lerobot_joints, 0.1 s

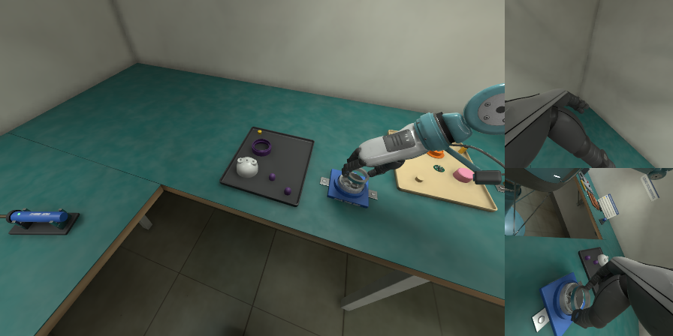R joints 100 61 -83 108 109 -57 -60, 530 -198 61, 29 4 -96, -10 100 1, 28, tips 15 14 124, 15 71 125, 6 44 65. L joints 153 42 -84 117 74 -98 144, 531 153 431, 69 -45 -56, -57 -82 -3, 96, tips 15 12 123, 21 -106 124, 4 -106 125. Torso joints 159. Base. Camera 215 8 407, 66 7 -75, 10 -99 0
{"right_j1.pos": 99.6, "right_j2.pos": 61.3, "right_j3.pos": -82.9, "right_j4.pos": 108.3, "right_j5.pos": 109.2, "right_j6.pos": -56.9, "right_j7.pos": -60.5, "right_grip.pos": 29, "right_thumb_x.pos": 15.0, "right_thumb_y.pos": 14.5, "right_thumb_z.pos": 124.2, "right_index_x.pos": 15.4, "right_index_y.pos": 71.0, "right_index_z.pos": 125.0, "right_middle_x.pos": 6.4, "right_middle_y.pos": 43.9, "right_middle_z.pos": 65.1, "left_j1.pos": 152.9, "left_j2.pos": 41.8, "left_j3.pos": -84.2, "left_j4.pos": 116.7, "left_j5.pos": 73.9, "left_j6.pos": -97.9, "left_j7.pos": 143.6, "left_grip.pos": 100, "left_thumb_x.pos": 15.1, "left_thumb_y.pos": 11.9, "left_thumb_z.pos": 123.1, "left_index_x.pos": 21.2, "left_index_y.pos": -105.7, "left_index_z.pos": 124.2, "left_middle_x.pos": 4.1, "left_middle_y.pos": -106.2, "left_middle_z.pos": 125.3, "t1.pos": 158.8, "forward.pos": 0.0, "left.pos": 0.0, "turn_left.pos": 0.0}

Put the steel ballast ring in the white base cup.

{"right_j1.pos": 98.6, "right_j2.pos": 61.2, "right_j3.pos": -83.1, "right_j4.pos": 108.4, "right_j5.pos": 108.7, "right_j6.pos": -56.1, "right_j7.pos": -60.7, "right_grip.pos": 14, "right_thumb_x.pos": 15.5, "right_thumb_y.pos": 21.4, "right_thumb_z.pos": 123.5, "right_index_x.pos": 16.1, "right_index_y.pos": 64.5, "right_index_z.pos": 123.8, "right_middle_x.pos": 6.3, "right_middle_y.pos": 43.9, "right_middle_z.pos": 65.8, "left_j1.pos": 152.9, "left_j2.pos": 41.9, "left_j3.pos": -84.2, "left_j4.pos": 116.8, "left_j5.pos": 73.9, "left_j6.pos": -97.9, "left_j7.pos": 143.6, "left_grip.pos": 100, "left_thumb_x.pos": 15.1, "left_thumb_y.pos": 11.9, "left_thumb_z.pos": 123.1, "left_index_x.pos": 21.2, "left_index_y.pos": -105.7, "left_index_z.pos": 124.2, "left_middle_x.pos": 4.1, "left_middle_y.pos": -106.2, "left_middle_z.pos": 125.3, "t1.pos": 158.8, "forward.pos": 0.0, "left.pos": 0.0, "turn_left.pos": 0.0}
